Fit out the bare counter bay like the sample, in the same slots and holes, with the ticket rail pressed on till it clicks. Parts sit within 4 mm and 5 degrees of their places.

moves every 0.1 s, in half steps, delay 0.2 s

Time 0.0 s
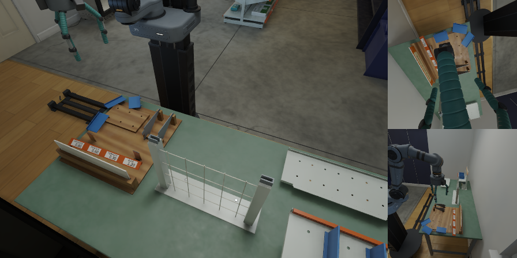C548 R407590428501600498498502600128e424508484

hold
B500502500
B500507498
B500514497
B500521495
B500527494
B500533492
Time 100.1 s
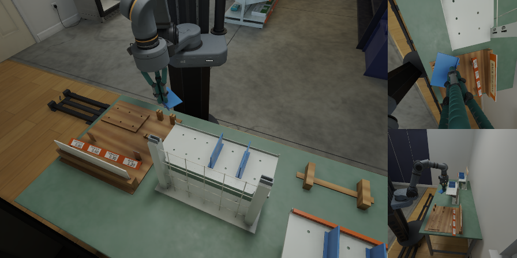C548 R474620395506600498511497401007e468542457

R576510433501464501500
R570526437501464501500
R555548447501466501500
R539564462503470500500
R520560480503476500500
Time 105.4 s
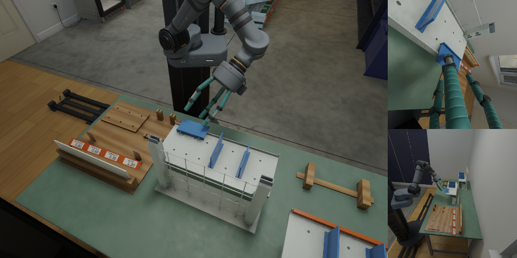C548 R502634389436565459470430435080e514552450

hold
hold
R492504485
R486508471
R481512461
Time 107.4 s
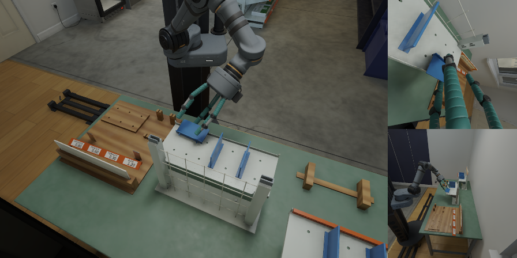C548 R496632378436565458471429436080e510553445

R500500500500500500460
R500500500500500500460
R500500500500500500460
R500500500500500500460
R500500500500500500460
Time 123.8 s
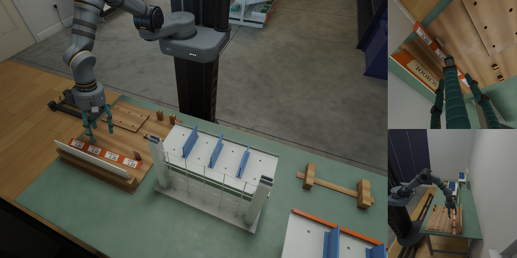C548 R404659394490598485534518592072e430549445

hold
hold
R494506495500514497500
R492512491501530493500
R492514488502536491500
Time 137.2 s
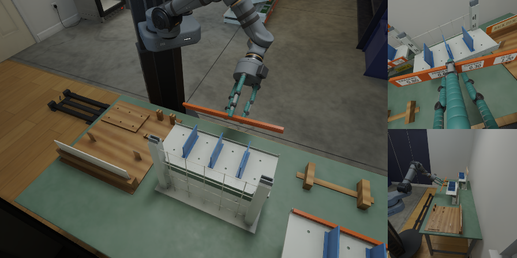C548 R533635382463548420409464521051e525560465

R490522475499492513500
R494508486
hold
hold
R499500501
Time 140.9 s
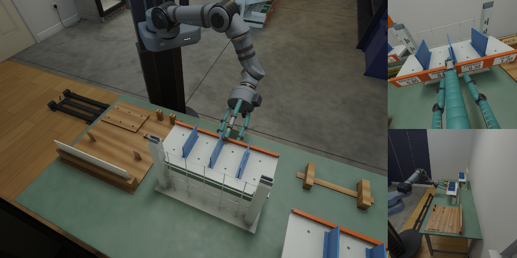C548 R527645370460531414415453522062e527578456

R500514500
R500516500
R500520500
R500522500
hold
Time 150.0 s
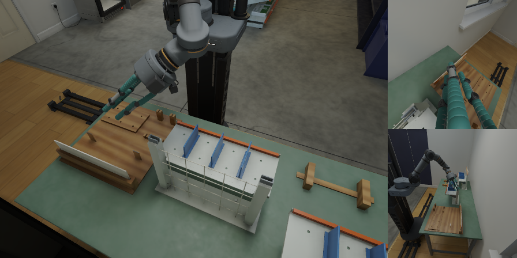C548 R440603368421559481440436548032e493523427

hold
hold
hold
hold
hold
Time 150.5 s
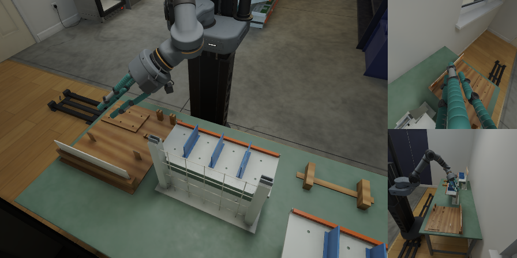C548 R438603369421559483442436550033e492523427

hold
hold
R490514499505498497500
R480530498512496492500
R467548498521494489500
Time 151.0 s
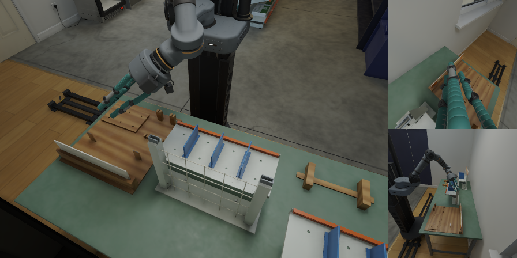C548 R437604369421559483441436548032e492524426

R457558497525492484500
R454564497526492483500
R454564497527490481500
R456564495526488480500
R454566494524488479500
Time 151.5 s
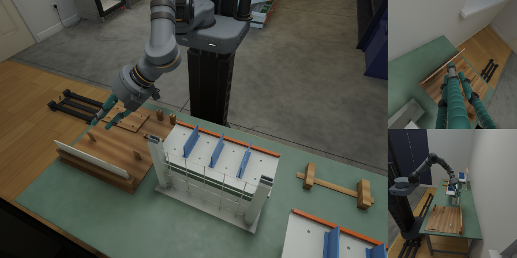C548 R426619368431572493429435529032e482532419

R453566496524488479500
R454564497523486480500
R457564497521484479500
R457564497521486479500
R459562498520486480500
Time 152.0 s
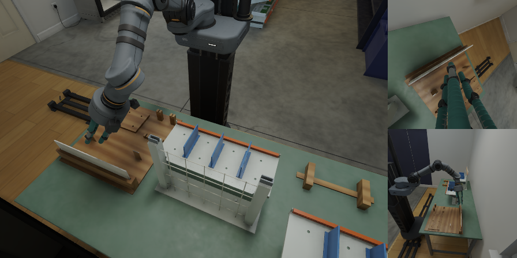C548 R415635367445583504417445508032e471543413

R466558499517486481500
R475544501513488485500
R483530501507492490500
R493514499
R497504497500498500500
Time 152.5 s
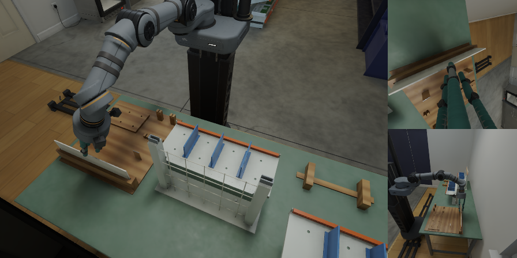C548 R406651367460591514409461490032e459567408

R500498497
hold
hold
hold
hold
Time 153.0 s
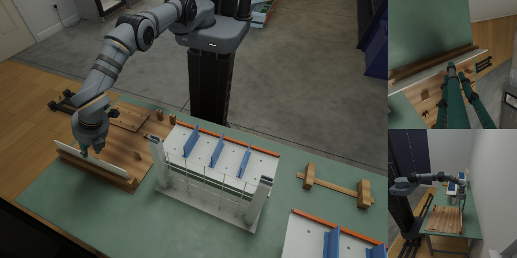C548 R405651367460591513409461489033e459568408

R492512503
R483526507
R479534508
R481534507497500500500
R485528505
R490522502
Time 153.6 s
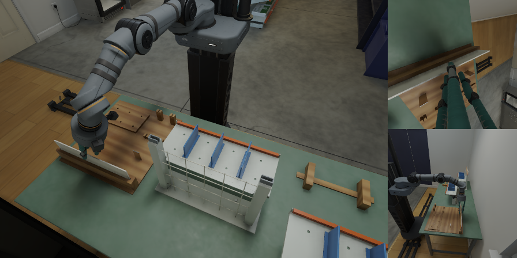C548 R402657368460591513409461490032e456573409

R496512499
hold
hold
R500498500500500500468
hold
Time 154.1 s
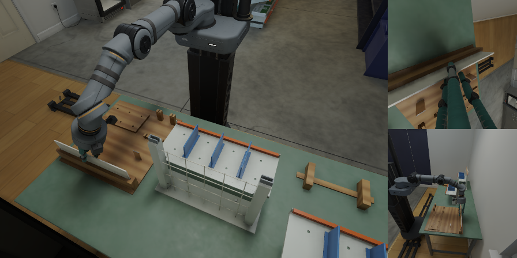C548 R400661369460591512409461490032e455575409

hold
hold
hold
hold
hold
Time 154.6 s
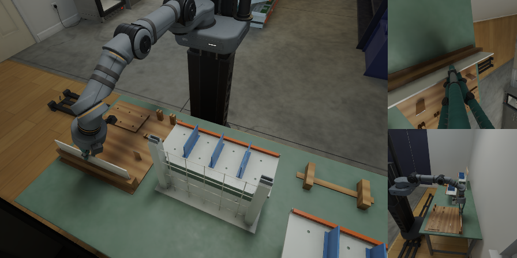C548 R400661368459591512409460490011e455575409

hold
R501498501
R501486501
R501470501
R501452501
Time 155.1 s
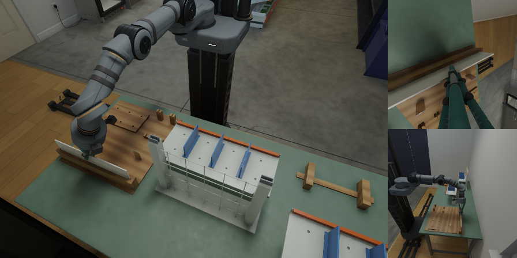C548 R400661368460591513409461490009e455576409

R503446500
R501464499
R499478499
R499486501
hold
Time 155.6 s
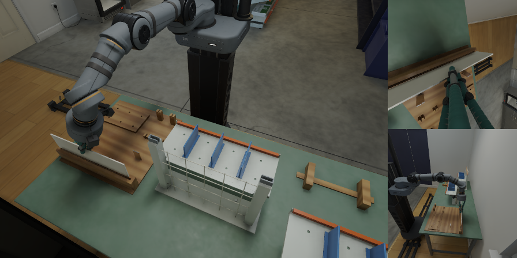C548 R400651368460591512409461490008e455568410

hold
hold
hold
hold
R506476500
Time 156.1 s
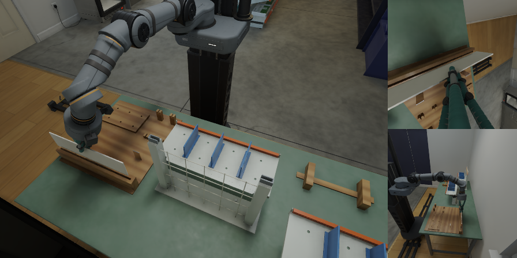C548 R400649369460591512409461490008e455567410

R513448498
R527422497503500500500
R538410499
R545406497503500500500
R544410499
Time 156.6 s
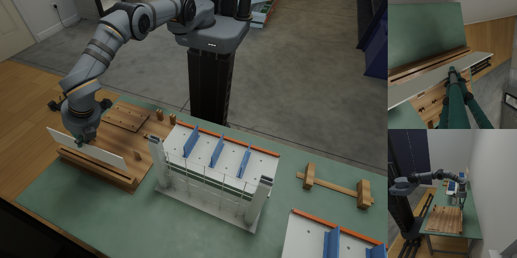C548 R404637368460591513409461489008e459556411

R534430501
R521452500504500498500
R510476501
hold
hold
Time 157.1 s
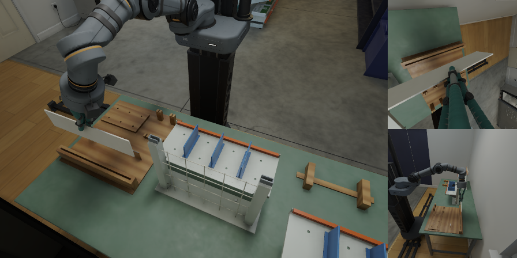C548 R413619368460591514409461489008e465549412

hold
hold
R500492500e499488501
R500476500e499474501
R500460500e499462501
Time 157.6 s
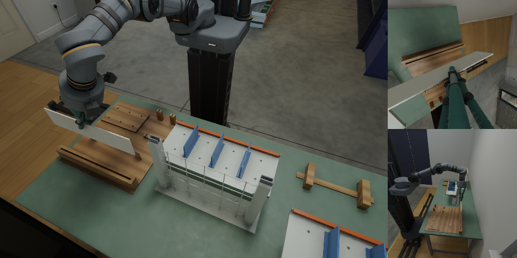C548 R413618368460591515408462488008e465548411

R500450500e500456500
R499444499e501454501
R500450500e500454500
R500456500e500454500
R500456500e500454500
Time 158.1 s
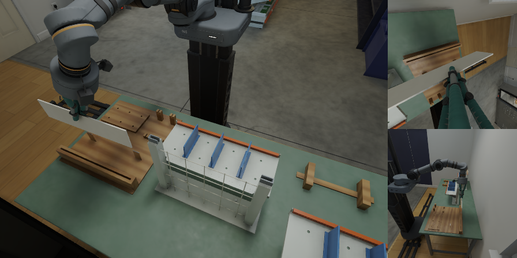C548 R413605368460591514408462488008e465536411

R500460500e500456500
R500472500e500462500
hold
hold
hold
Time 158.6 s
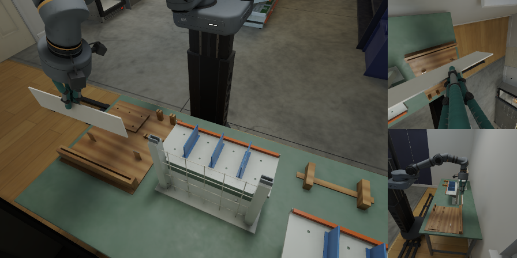C548 R413596368460591515408462488008e465527411

hold
hold
B500503500
B499511500
B499523500
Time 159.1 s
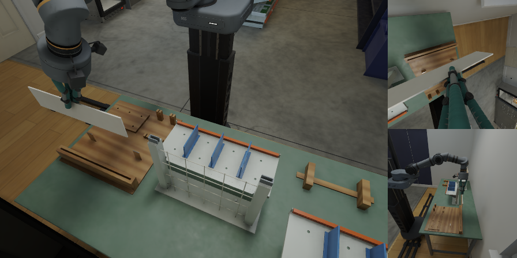C548 R413596368460591515408462488008e465527411

B500535500
B500546500
B500554500
B499559500
B499563500
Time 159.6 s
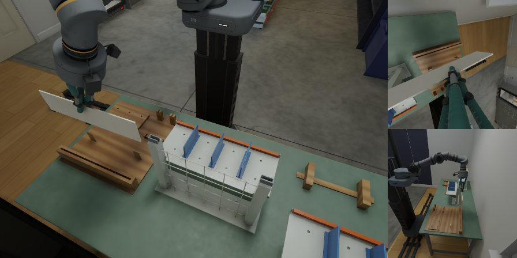C548 R426596362460591514408462488008e478527405

B500565500
B500565500
B499562499
B499557499
B500551500
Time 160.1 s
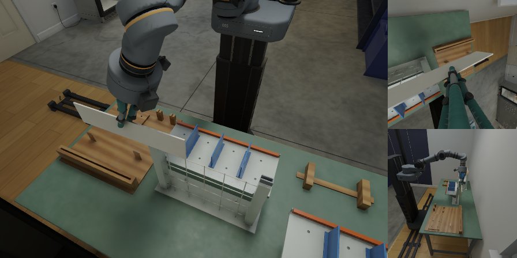C548 R461596346460591515408461488008e515527388

B500543500
B499533500
B499522500
B500511500
R495500503499500499500
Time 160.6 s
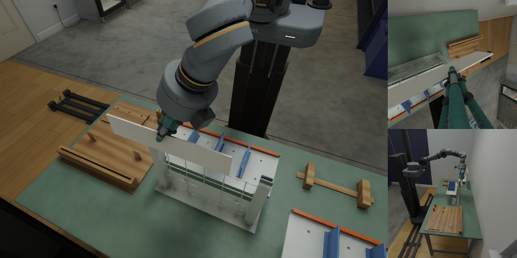C548 R481596336460590515409461488008e533527380

hold
R497500500
hold
hold
hold
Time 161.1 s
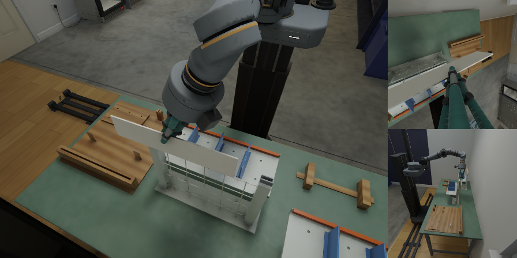C548 R483596336461591514408462489008e535526379

hold
hold
hold
R518496500
R538494499501500499500
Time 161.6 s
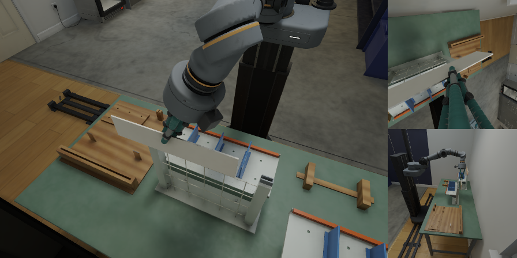C548 R483596335460591514408462489008e535526379

R561488498503500500500
R573482496504500498500
R572486497504500498500
R562494499504502498500
R545504500
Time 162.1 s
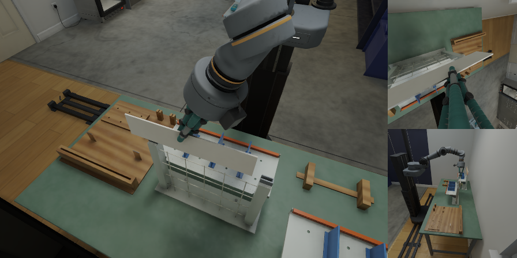C548 R497593335461591516408463488008e544521379

R527512500
R513512501501500499500
hold
hold
hold
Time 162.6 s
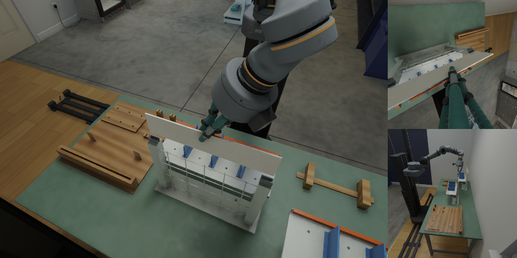C548 R506594335462591518408463488008e548520378

hold
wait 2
R498512496500500503500
R497524495
R498526496
R499524499
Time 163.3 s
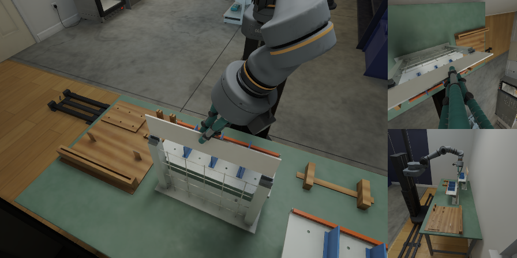C548 R505597334461590518408462488008e548522377

R499522501
R501518501
R500510500
hold
R500502500
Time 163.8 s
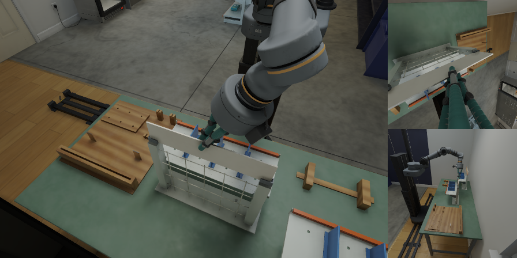C548 R505602334461590518408462488008e547523376

hold
hold
R500502500500500500510
R500502500500500500505
hold
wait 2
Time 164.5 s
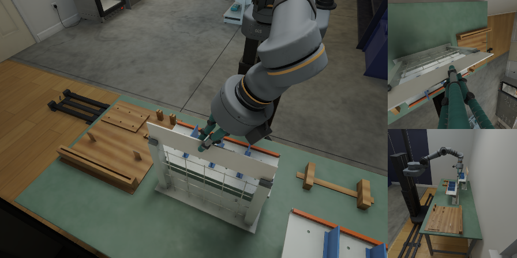C548 R505602334461590518408462488013e547523376

hold
R500500500500500500517
hold
hold
hold
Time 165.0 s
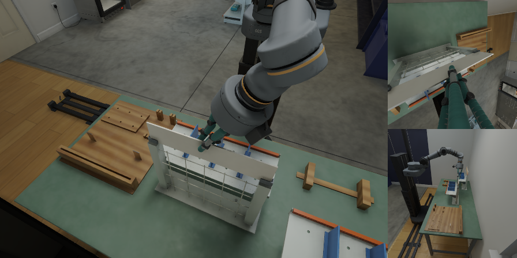C548 R505602334461590518408462488018e547523376

hold
hold
R504492498
R510480495
R515466492
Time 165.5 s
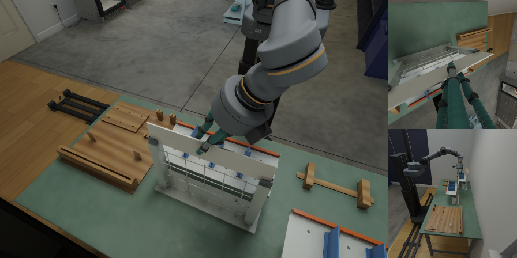C548 R506602334461590518408463488030e548523376

R518458492
R517460493
R514468494
R508480497
hold
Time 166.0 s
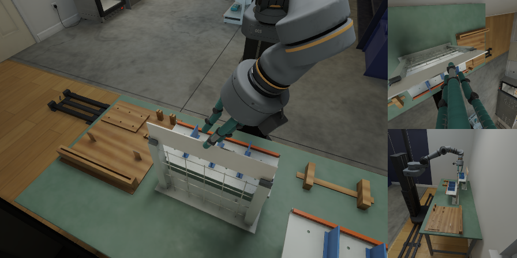C548 R510592332461590517408462488030e551521376

hold
hold
hold
hold
hold
hold
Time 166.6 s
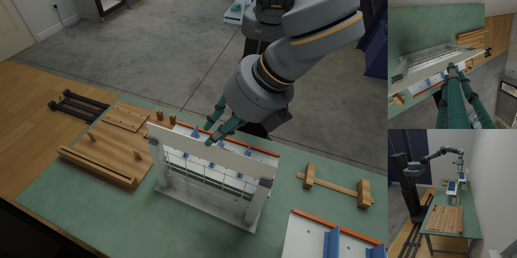C548 R510591332461590518408462488031e551522376

R510484507500500500540
R521466516500500500540
R532450524500500500540
R537446528500500500540
R532454524500500500540
